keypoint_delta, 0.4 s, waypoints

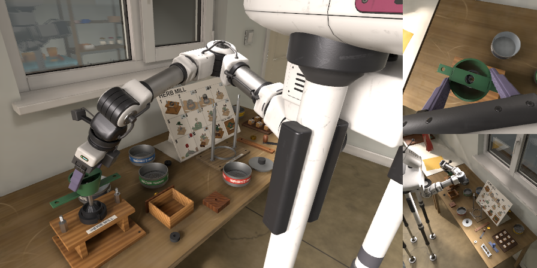R -278 386 532, -50 86 12, 24 1 97, 77. Base. Camera 590, 1 45 90, 100 -2 0

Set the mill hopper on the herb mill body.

R501507500502500510498500491 B500500500
